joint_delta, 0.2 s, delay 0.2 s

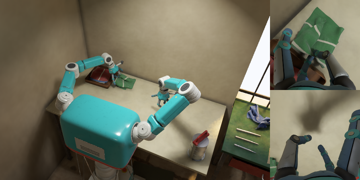R joints 125 61 -123 110 -62 59 75, 442 -239 129, -1 -1 -100, -94 35 1, 27, tips 0 -21 123, 97 0 108, 0 20 123, -96 0 109. L joints 80 47 -71 65 -80 66 -58, 630 210 64, 17 -34 -93, -1 -94 34, 0, tips 0 2 122, 75 0 122, 0 -11 122, -75 0 122. Torso joints 334. Base. Camera -716 -554 1460, 64 29 -71, 41 -91 0

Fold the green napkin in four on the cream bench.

R500500500500500500500501t500500500i500500500m500500500r500500500 L498500500498500499497500t500480484i500500500m500529478r500500500 B500500500
